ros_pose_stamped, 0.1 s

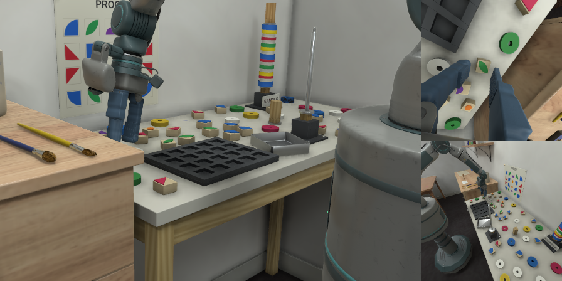R 651 48 71, -6 28 -96, -16 95 29, 42. Base. Camera -76 704 348, 56 -78 -28, -80 -60 4
pose: {position: {x: 0.6512, y: 0.0478, z: 0.0713}, orientation: {x: 0.082, y: -0.986, z: -0.144, w: 0.017}}
gripper: {position: 0.0424}
base: {forward: 0.0000, left: 0.0000, turn_left: 0.000}

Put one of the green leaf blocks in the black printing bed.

pose: {position: {x: 0.6522, y: 0.0480, z: 0.0634}, orientation: {x: 0.083, y: -0.986, z: -0.146, w: 0.013}}
